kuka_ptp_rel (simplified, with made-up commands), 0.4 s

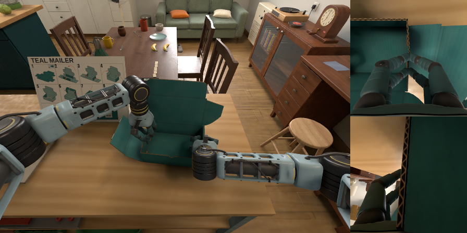R joints 57 35 -93 114 6 -90 6, 494 -120 47, 74 -18 -65, 19 98 -6, 24, tips 19 -14 131, 19 26 131, -19 25 131, -19 -13 131. L joints 73 28 -81 81 78 -90 -45, 511 120 75, -5 0 -100, 12 99 -1, 0, tips 17 6 130, 19 -3 129, -19 -6 129, -19 4 130. Torso joints 733. Base. Head 0 47. Camera 128 -1 594, 68 0 -73, 0 -100 0

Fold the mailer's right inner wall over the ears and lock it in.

R: PTP_REL {A1 0.01, A2 1.28, A3 0.26, A4 0.80, A5 0.29, A6 3.11, A7 -0.40}
R: GRIP(15.8)
R: SET_thumb({thumb_x 0.0, thumb_y 5.6, thumb_z -0.2})
R: SET_index({index_x 0.0, index_y 1.1, index_z 0.7})
R: SET_ring({ring_x 0.0, ring_y 5.5, ring_z 0.0})
L: GRIP(0.1)
